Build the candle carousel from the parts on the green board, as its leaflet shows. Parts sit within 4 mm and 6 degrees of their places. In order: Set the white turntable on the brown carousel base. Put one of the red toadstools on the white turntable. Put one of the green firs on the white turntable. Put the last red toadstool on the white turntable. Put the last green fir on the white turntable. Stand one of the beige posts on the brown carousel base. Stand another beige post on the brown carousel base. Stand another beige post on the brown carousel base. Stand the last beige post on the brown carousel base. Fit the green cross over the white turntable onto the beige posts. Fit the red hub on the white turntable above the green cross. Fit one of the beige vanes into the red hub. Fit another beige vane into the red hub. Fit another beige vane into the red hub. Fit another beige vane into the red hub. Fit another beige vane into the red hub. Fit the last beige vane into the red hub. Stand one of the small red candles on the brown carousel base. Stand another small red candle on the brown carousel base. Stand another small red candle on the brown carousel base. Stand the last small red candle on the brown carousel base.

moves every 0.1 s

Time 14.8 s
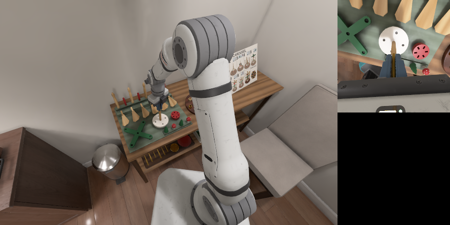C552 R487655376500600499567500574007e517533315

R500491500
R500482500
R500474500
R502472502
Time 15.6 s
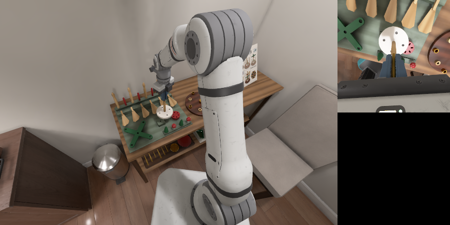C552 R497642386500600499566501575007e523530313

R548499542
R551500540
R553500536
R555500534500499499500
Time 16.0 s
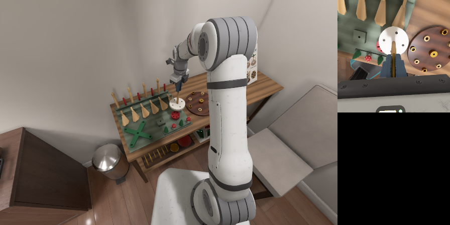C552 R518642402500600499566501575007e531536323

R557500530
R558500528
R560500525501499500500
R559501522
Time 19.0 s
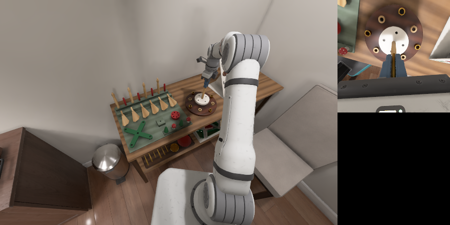C552 R561650420500600499563501578007e552550338

R500504499
R500503500
hold
hold
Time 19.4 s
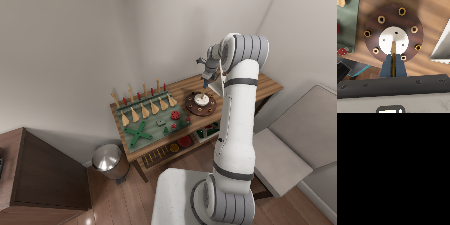C552 R561651420500600499563501578007e552550338

hold
R500501499500500500510
R500501500500500500508
hold
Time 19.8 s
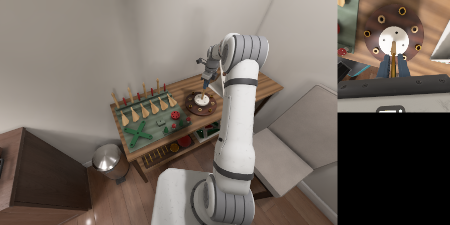C552 R561652420500600499563501578015e552550338

R500499500
R500494499500500500513
R500485500
R500474500
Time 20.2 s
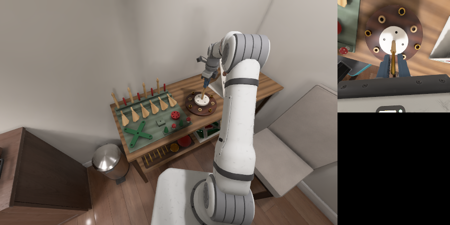C552 R561648420500600499563501578021e552549337

R500464500
R502466498500502500500
R504476496499506500500
R506494490497513501500
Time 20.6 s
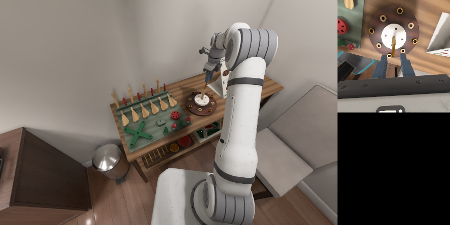C552 R562636419500600498568501574028e552545334

R507510484496522503500
R501522478494528505500
R490527475492529506500
R475530474491528506500
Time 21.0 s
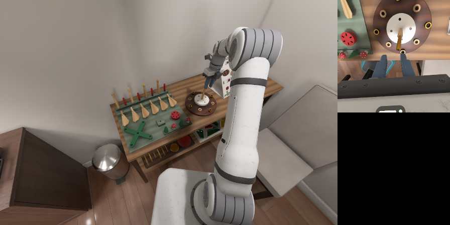C552 R560645409491599490590513541028e554545333

R462530472489528506500
R461527472488530506512
R469524473488533504500
R479521475487536503500
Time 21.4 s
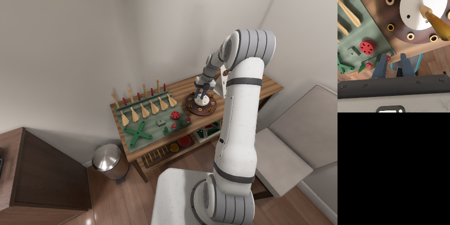C552 R546656398478596481597522494034e551545334

R486519476486537502500
R490520478485538502500
R491522477484538502500
R491522477483537503500
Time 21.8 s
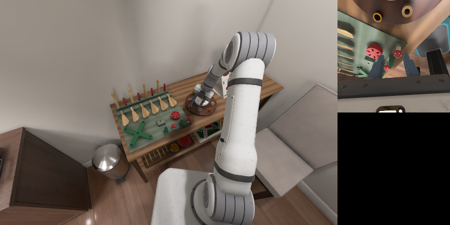C552 R542664389465591477582518446040e553547336

R491521477484537504500
R491519479485535504500
R493517481487530503500
R494514486490522502500
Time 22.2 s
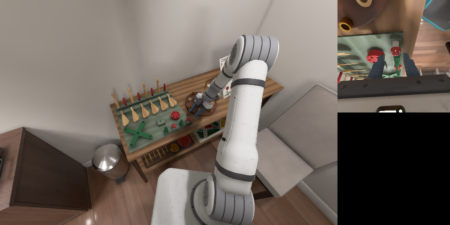C552 R538673380449583480541503409040e558550337

R494511490494514501500
R495508494497508501500
R497506497499504501500
R498504498
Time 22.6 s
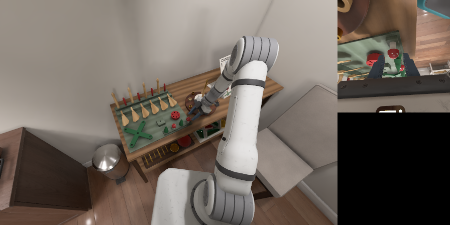C552 R536677377445582482530499405040e559551338

hold
hold
hold
hold
hold
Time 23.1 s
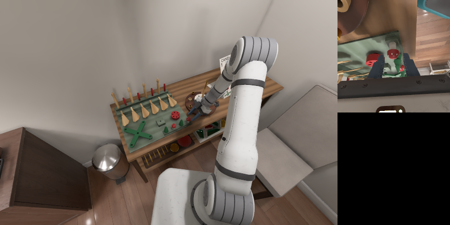C552 R536677377445582482531499405040e559551338

R495507499
R491514498
R489516497
R491513497500500500495
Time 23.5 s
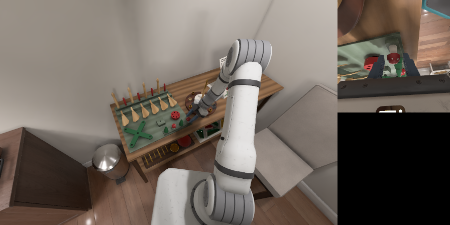C552 R532682376445582482531499405040e557554340

R494509497
R496505499
hold
hold
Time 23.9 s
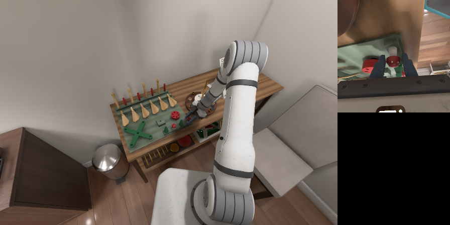C552 R531684376445582482531499405035e556555342

R500500500500500500489
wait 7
R500501500
hold
hold
R500492500
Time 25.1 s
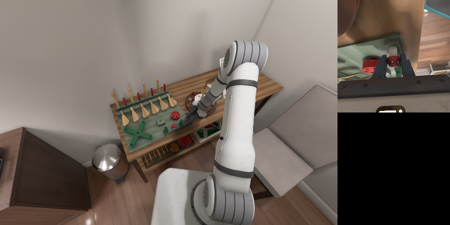C552 R531684376445582482531499405028e556555342

R501484500
R502476501500502500500
R505476505500505500500
R514481516500513500500
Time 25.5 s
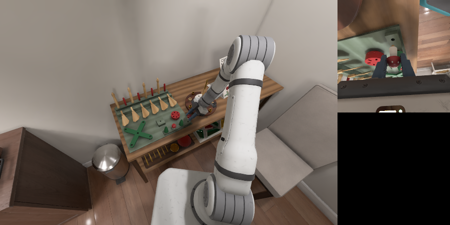C552 R532676377445582484528499404028e556550337

R523487528500523500500
R533491538500532500500
R539492545500538500500
R543493547500540500500
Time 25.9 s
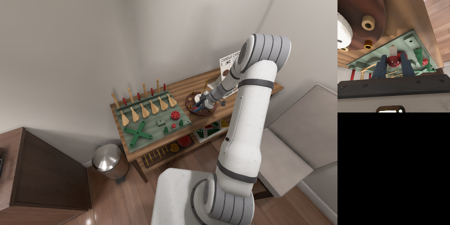C552 R542672389443582503493499400028e564549335

R543494546500540499500
R538495541501535499500
R530496535501528499500
R520500525501520500500
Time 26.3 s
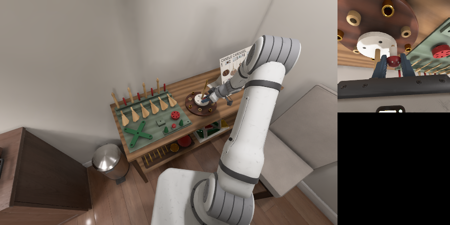C552 R560669409454582534439499420028e568549334

R512503516500513500500
R506504507500506500500
R502504503
hold
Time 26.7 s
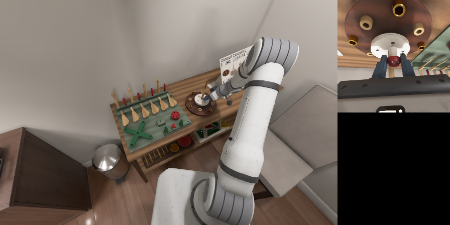C552 R563671414458582539430499428028e569551335

hold
hold
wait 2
R500501500
R499502500
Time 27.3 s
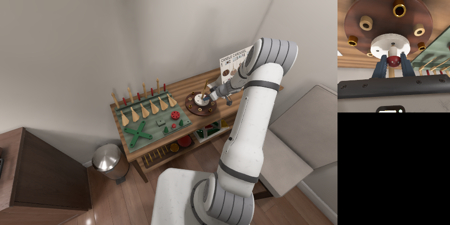C552 R563671414458582539431499428028e569551335

R499503500
R500503500
R500503500
R500503500
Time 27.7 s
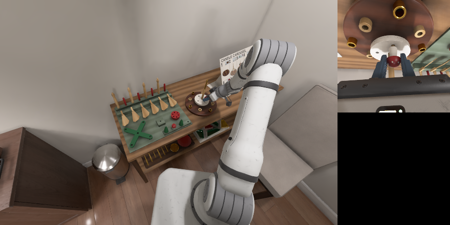C552 R563673414458582539431499428028e569552336

R500504500
R500504500
R500504500
R500504500
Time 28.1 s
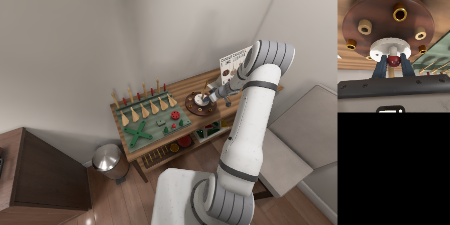C552 R563674414458582539431499428028e569553337

R500503500
hold
hold
hold
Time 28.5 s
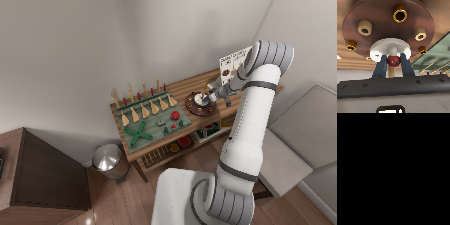C552 R563675414458582539431499428028e570554337

R500501500500501500510
R500501500500501500507
hold
hold
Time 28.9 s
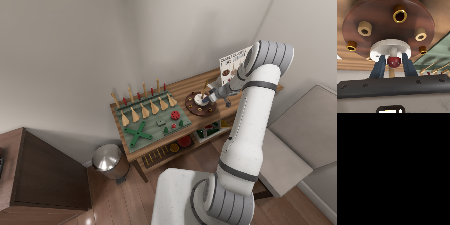C552 R563675414458582540430499429035e570554337

R500499499500500500505
R503493496
R507486493500499499500
R506480487501495499500
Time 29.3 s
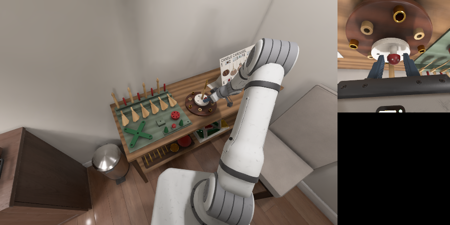C552 R565671412458582539431500428040e570552335

R501477483501490499500
R489481478500480498500
R477487473500471496500
R468494471500464496497
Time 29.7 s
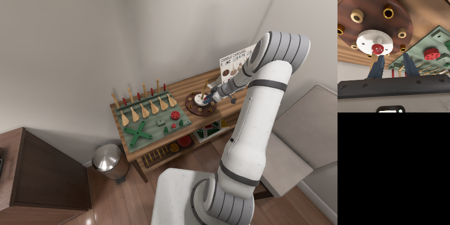C552 R560665404452583528452502412040e568546330

R465499471499460496500
R463503472499459496500
R463505473499460496500
R463506473499460496500
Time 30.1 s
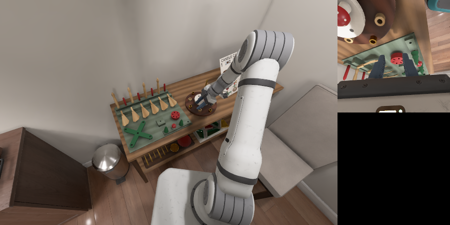C552 R544666390451587495516503401037e561545332

R465506473500460496500
R466507474500460496500
R467506475500461497500
R471506479500465497500
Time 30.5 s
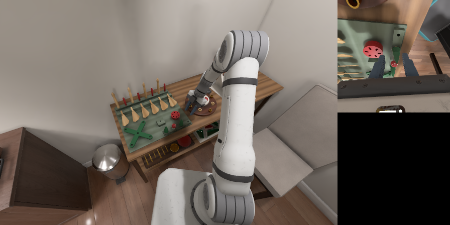C552 R530668379466589470567501426037e549546335

R476506482500471498500
R483507486500480499500
R489508490500488499500
R495506494
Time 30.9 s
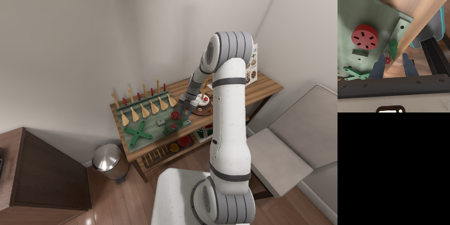C552 R523672374477590463584499446037e540547336

R497504497500498500500
R499502499
hold
hold
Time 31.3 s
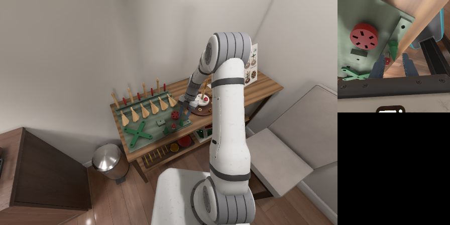C552 R523672373477590463585499447037e540548337

R499506497
R497514494
R495521491
R494523491
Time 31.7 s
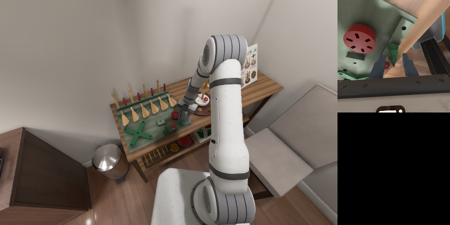C552 R522679371477590462585499447037e539550339

R495518492
R497512494500500500496
R498507497
R498504498
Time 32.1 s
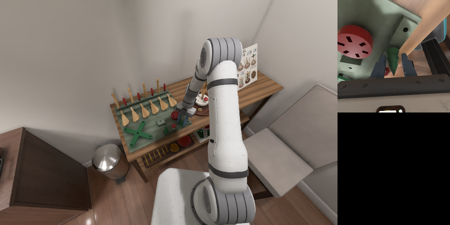C552 R520684369477590463585499447033e538553341

R499502499
hold
R500500500500500500487
hold
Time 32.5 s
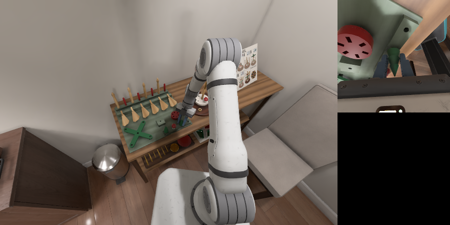C552 R520684369477590463585499447025e538553341

hold
hold
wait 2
R500492500
R500483500
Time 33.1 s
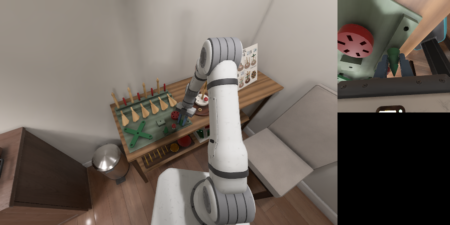C552 R520682369477590463585499447024e538553340

R501477502
R502478507
R505484521
R509490535500501500500
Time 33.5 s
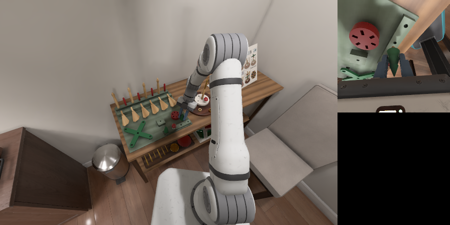C552 R521674375477590463585499447024e538549338

R513495547
R516497553501501500500
R516498554502501500500
R516498553503501499500
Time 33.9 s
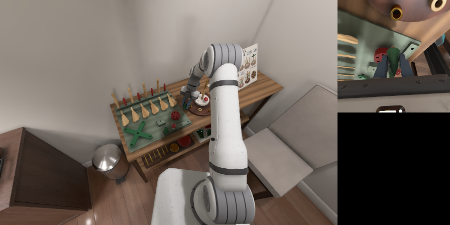C552 R528673397477590464584500445024e542559345

R516498551504501499500
R515498550504501499500
R515498547505501499500
R516498545506501498500
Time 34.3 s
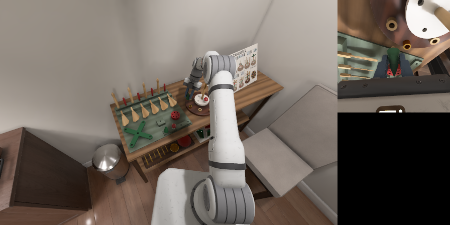C552 R534672417478593470583502444024e545572352

R518496542506502498500
R523495539505503498500
R532495531505504499500
R539494522503506500500
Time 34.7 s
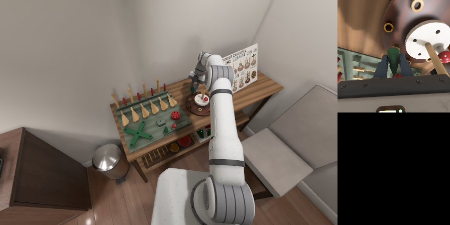C552 R545670432479595477580504441024e550585357

R544494506500509502500
R544496492496511503500
R538498481493512503500
R529500476492511503500
